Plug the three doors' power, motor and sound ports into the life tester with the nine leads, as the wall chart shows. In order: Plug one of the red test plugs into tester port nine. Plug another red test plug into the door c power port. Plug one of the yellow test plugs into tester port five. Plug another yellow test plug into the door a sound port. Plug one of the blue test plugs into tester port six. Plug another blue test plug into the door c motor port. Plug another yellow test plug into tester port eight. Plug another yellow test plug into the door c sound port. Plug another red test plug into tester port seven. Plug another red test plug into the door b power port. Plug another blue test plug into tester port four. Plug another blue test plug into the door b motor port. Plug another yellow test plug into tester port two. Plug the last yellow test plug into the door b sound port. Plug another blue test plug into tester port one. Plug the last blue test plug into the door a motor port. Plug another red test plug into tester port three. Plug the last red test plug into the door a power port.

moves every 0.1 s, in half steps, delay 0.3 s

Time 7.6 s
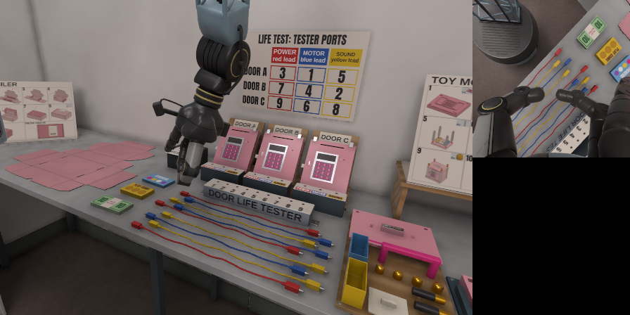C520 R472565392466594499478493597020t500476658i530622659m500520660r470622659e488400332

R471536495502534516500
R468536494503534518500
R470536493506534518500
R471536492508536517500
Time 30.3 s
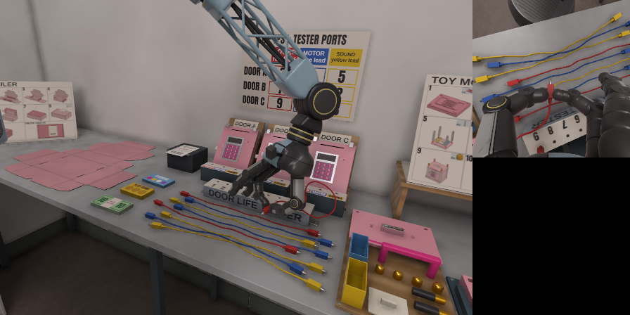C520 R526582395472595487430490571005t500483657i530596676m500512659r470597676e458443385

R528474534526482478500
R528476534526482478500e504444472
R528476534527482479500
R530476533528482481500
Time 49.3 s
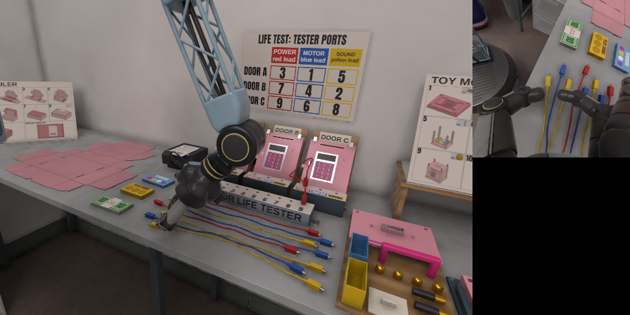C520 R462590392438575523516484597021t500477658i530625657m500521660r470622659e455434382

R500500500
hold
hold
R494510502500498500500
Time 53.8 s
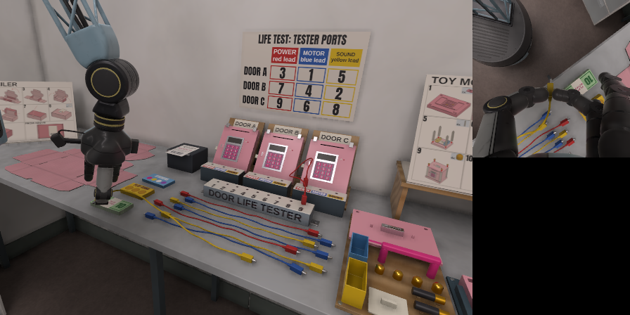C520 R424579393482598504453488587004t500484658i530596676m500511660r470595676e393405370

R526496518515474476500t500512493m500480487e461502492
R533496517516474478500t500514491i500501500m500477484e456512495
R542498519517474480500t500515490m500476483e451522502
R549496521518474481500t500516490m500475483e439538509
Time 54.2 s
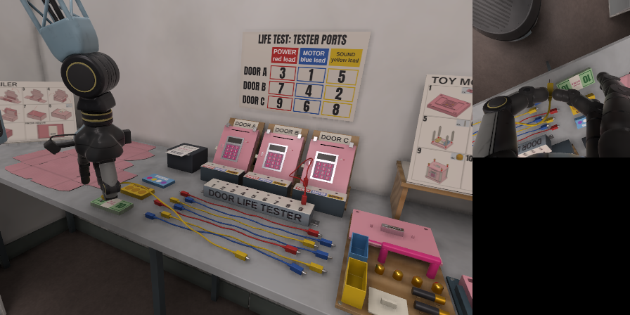C520 R428578397499599512435490575004t500484658i530593677m500511660r470594676e386404367

R560498522521474481500r500501500e433556518
R571496527523474480500e454558525
R583496530524474482500e488556534
R591496531525472483500e501566544
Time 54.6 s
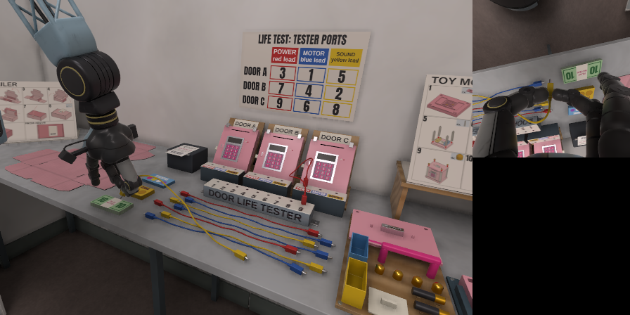C520 R439578401508597525420492560004t500484658i530595677m500512660r470594676e375411369

R599496531525474483500e510582553
R603496533526474485500e528586559
R605498533526474488500e553584560
R609498531524476492500e574578557
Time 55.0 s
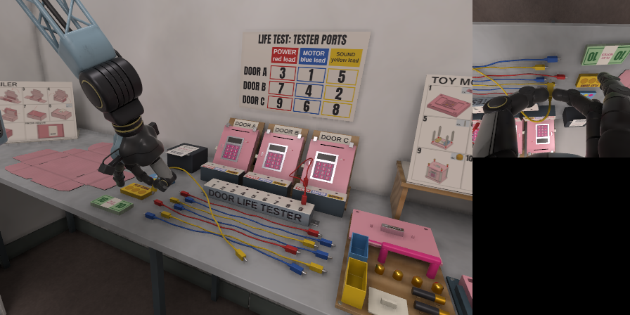C520 R457577408513590542409494541004t500484658i530595677m500512660r470595676e376424378

R609498531522478493500
R609498531522480493500
R609498528524480495500e612562538
R609498528522480496500e614564531
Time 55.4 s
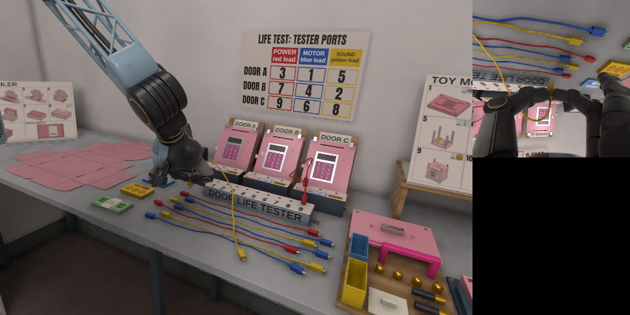C520 R480576415510581558403496523004t500484658i530595677m500512660r470595676e391439389

R610498529520480497500e620556522
R610500529520482497500e625550513
R599504525519484498500e615550506
R583514520514486499500e597552502
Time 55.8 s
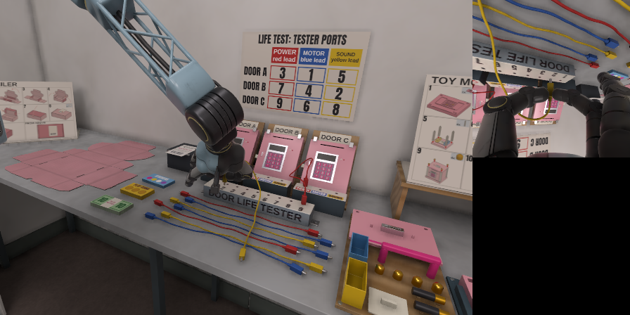C520 R502576422503572570400497508004t500484658i530595677m500512660r470595676e414451396

R557520512510490500500
R532522506507496500500
R511518502
R503508500t500515491m500477485r500499500
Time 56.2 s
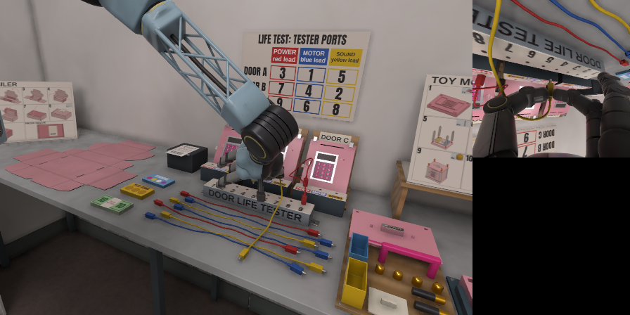C520 R520578427496565576400498496004t500484658i530595677m500512660r470595676e434461396

Rt500511494i500498500m500481489r500498501
Rt500508496i500498501m500487493r500496501
Rr500499500
Ri500501500
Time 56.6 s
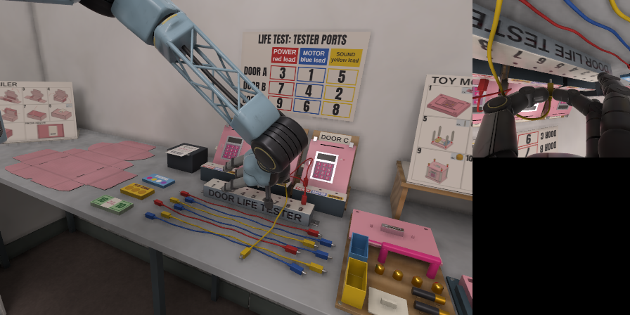C520 R521580427496563577400498496004t500484658i530594677m500512661r470594677e437464396

Rr500502499
R500504500
R497514500500500497500
R497520500
R497520500500500497500
R500516500
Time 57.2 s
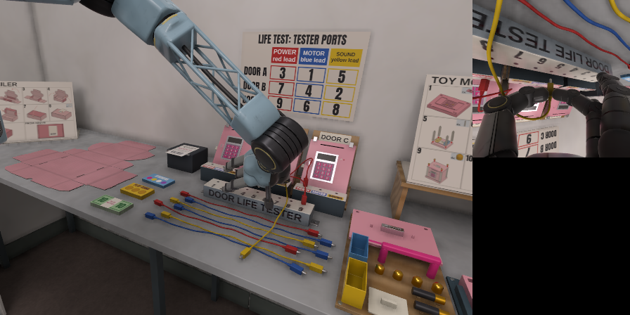C520 R521581427496563577400498496004t500484658i530593677m500511661r470593677e437464396

R499514498
R499510498
Rt500510495i500501499m500484491r500501500
Rt500511494m500482489
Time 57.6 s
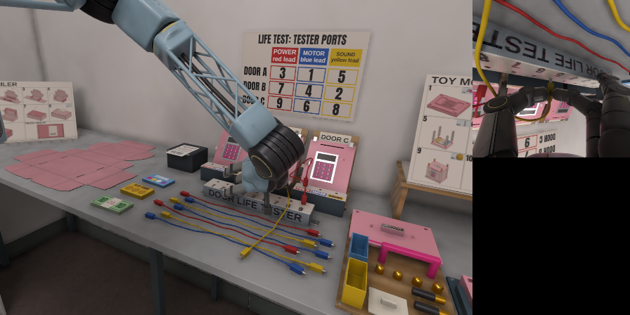C520 R521585427497563578400500496004t500484658i530593677m500512661r470593677e437467396

R500504500t500513492m500480487
Rt500515491m500477485
R501508502500490500500t500516490m500474483
R502514503500478500500
R504516502500470500500
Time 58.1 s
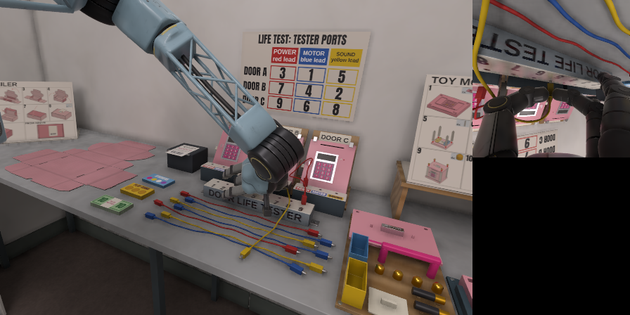C520 R521585427497563578400500496004t500484658i530594676m500512661r470594676e437467396

R504516502500468500500e535542496
R501514502498484501500
R498512501498508501500
R496510501500526500500
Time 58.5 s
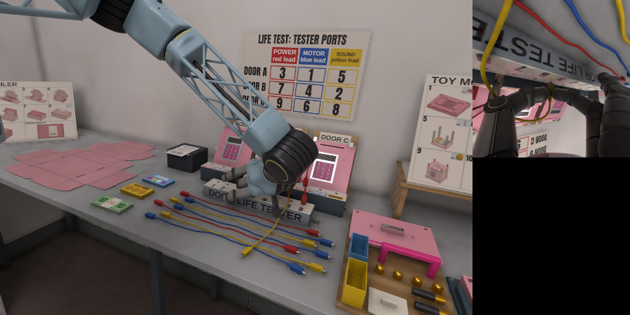C520 R521587427483563576403500478004t500484658i530594676m500512660r470594676e443473396

R494512502500532500500
R496512501500526500500
R497512500
R497510500498504501500
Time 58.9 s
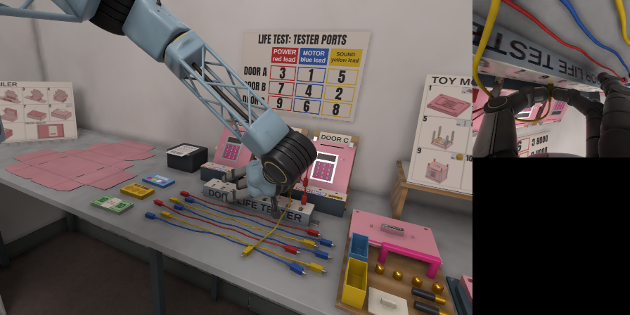C520 R521587427493563577400500490004t500484658i530594676m500512660r470594676e440470396

R499506498
hold
hold
R500500500
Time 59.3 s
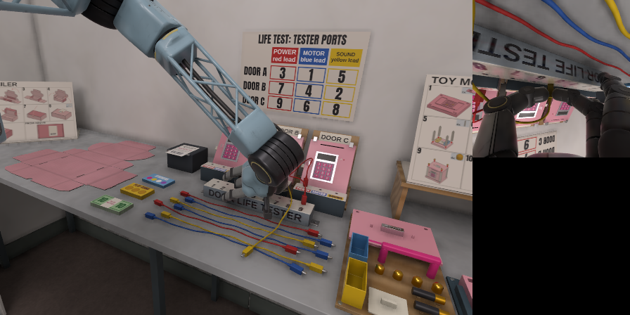C520 R521587427497563578400500496004t500484658i530594676m500511661r470594676e438469397

R500496500
hold
Rt500514492i500499501m500479486r500499500
Ri500499500
Rt500515491m500476484
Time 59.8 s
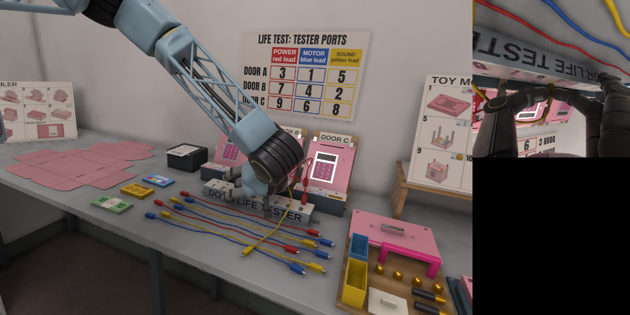C520 R521587427497563577400500496004t500484658i530594676m500511661r470594676e438468397

Rt500512493m500481488r500501500
Rt500504497i500501500m500493496
R500500500t500499500m500501500r500499500
Rr500499500
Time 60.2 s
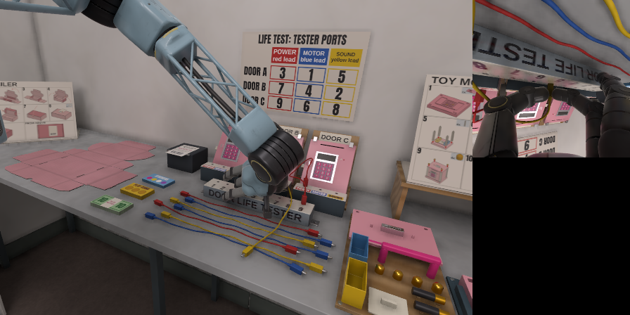C520 R521587427497563577400500496004t500484659i530593677m500511661r470594677e438468397

Rt500499500m500501500
Rt500498500m500501500
Rt500496500m500503500
R501496494t500492500i500510495m500509499r500511495
R500490487i500519490r500517491
R499478473t500497499i500519489r500521488
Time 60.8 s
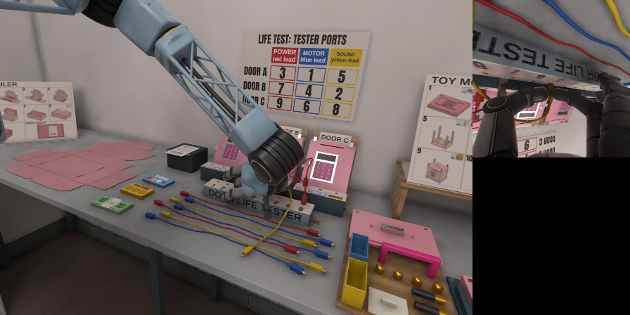C520 R521587427497563578400500496008t500482658i530594677m500513661r470593677e438468397

R499470463496502501500i500515490m500502500r500519487e492482499
R499472458488504501500t500501500i500510492r500514490
R497482460480508500500t500501500i500509492r500509493
R497494462471512502500i500505496m500499500
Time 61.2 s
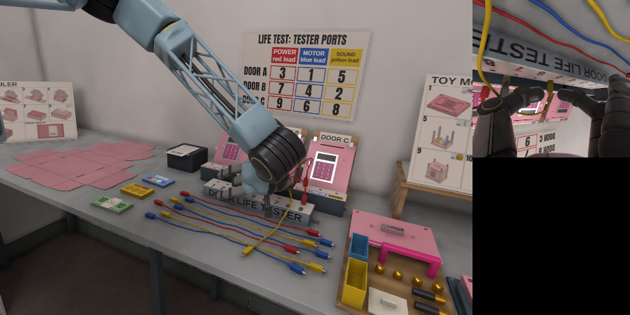C520 R521583422497564577400500497022t500476658i530615665m500521660r470615665e437465396

R496502468465514504500i500503497r500502498
R493506470464514505500i500503497
R494508469464514505500i500505496e456488501
R494508469462514506500i500503497e458496501
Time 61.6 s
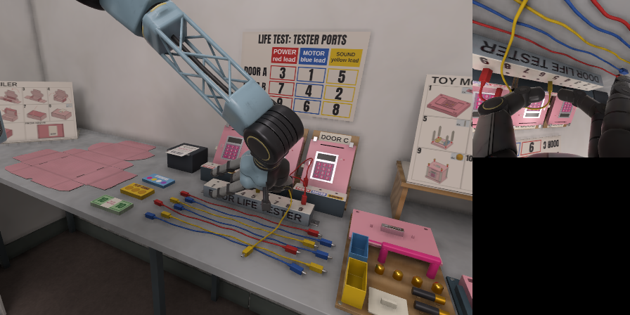C520 R520581413502577564400498505020t500477658i530619662m500521660r470624658e429459397

R497506470463514508500i500503497e464498502
R495506471462514509500i500505496
R497508470462514509500i500507494
R497510472463514511500
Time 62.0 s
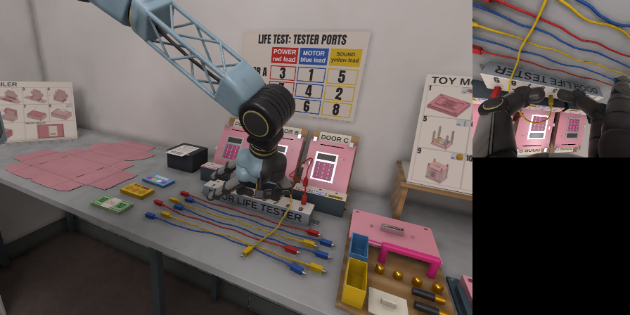C520 R519583406503591542401496516020t500477658i530617663m500520660r470624657e421458397

R497510470464514512500i500505496e489528506
R499510468464512512500
R497510470464512512500
R497508470464514515500
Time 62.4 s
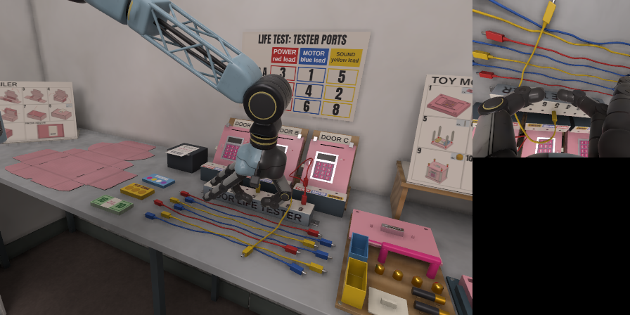C520 R518585399499599516404494527020t500477658i530623659m500520660r470624657e418460398

R497510470465514517500
R500510470466512518500
R499512468466512518500
R499512468467512520500
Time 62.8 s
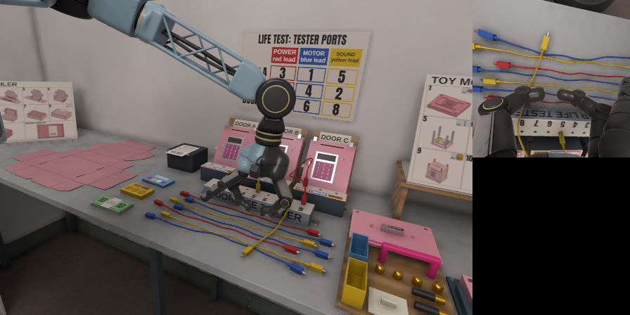C520 R517587392489599492408493538020t500477658i530625657m500520660r470624657e421468399

R499512468470512520500
R500510467470512520500
R499510468469512521500e554554495
R499512468471510522500
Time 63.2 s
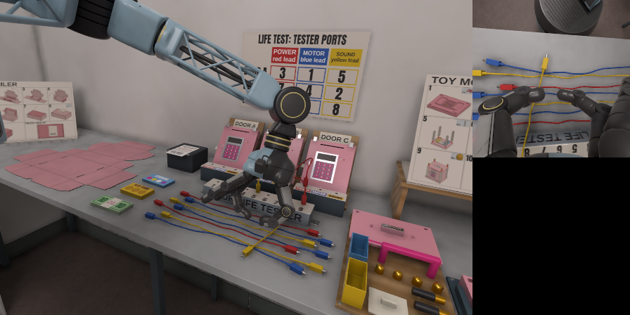C520 R517589385474592470413491548020t500477658i530625657m500520660r470624657e430477399

R500512470474510522500
R500506477480508517500
R499506486488504511500
R498502494495502506500
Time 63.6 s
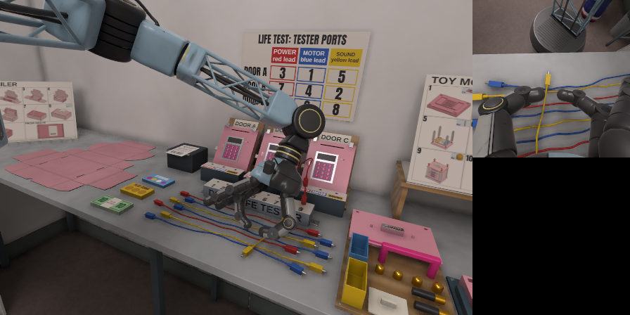C520 R516591378458579455419489557020t500477658i530625657m500520660r470624657e441487397

hold
hold
hold
R495510494500502500500
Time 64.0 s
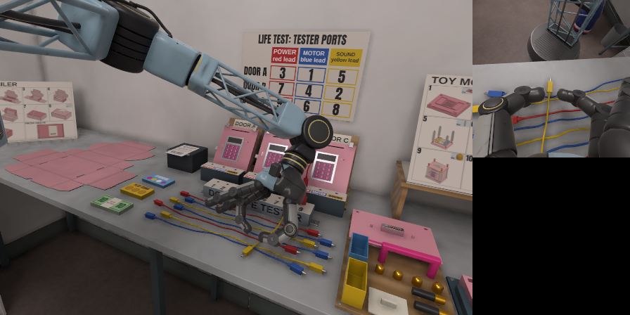C520 R516591376453574452420488559020t500477658i530625657m500520660r470624657e445490396

R490522487502504499500
R488530487502504499500
R487530490502504499500
R492524493
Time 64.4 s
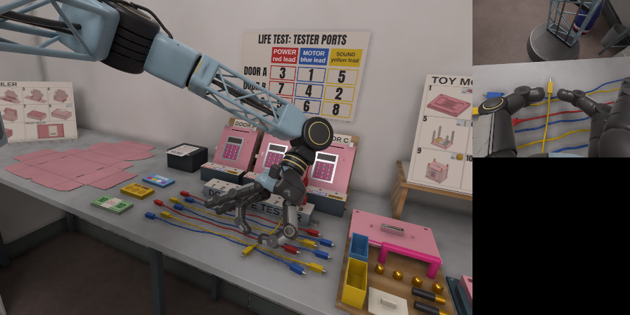C520 R515594374452574453421488561020t500477658i530625657m500520660r470624657e445491396

R496514498
hold
hold
R500504500t500503501m500496500
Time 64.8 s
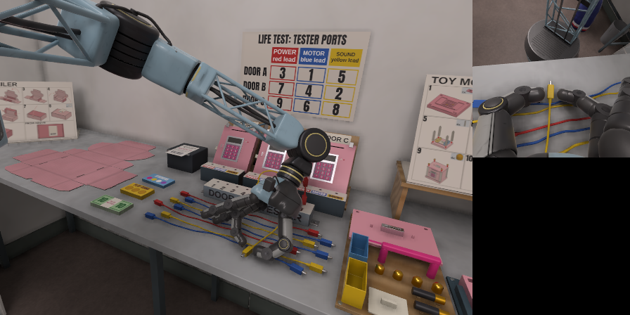C520 R513599373452574454422488562020t500477658i530625657m500520660r470625657e444493396

R503504500498500501500t500505501m500495500
Rm500495500
Rt500504500m500495500
Rt500503500m500495500
Rt500499500m500499499
